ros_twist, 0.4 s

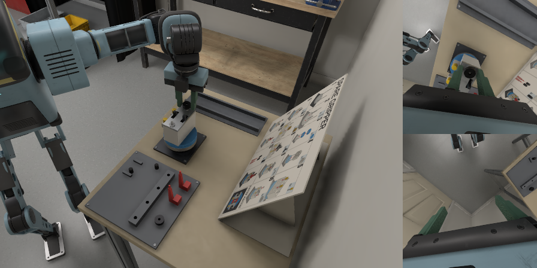R 428 -54 1187, 0 0 -100, 0 100 0, 110. L 328 531 991, 0 0 -100, 73 69 0, 32. Base. Camera 904 254 1554, -59 34 -74, 47 88 3

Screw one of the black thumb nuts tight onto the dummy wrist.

right_twist: {linear: {x: 0.000, y: 0.000, z: 0.000}, angular: {x: 0.00, y: 0.00, z: 0.00}}
right_gripper: {position: 0.110}
left_twist: {linear: {x: 0.000, y: 0.000, z: 0.001}, angular: {x: 0.00, y: 0.00, z: 0.37}}
left_gripper: {position: 0.031}
cmd_vel: {linear: {x: 0.000, y: 0.000}, angular: {z: 0.000}}
